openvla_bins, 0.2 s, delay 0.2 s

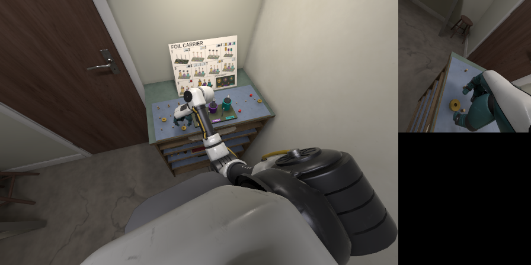R -85 -44 741, 0 52 85, -100 -1 0, 26, tips 15 18 124, 16 75 126, 6 43 74, -10 40 66, -21 39 59. Base. Camera 672, 0 -52 -86

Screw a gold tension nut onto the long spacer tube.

127 128 129 128 128 128 69 128 128 128 128 128 128 128 128 128 128 128 128 128 128 128 128 128 128
